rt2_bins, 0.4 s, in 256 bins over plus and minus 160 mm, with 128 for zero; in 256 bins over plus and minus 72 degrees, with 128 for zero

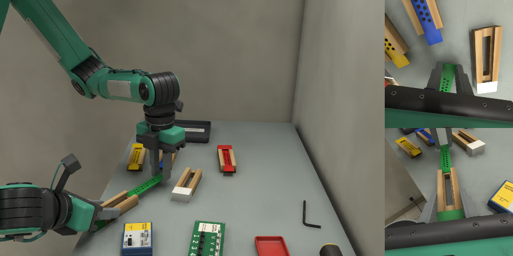R 452 -186 840, 45 76 -46, 86 -51 0, 39. L 546 -31 848, 0 0 -100, 86 -52 1, 24. Camera 667 -887 1304, -5 93 -37, 100 6 2

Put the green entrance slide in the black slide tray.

0 128 128 128 128 128 128 187 133 145 151 129 128 134 255
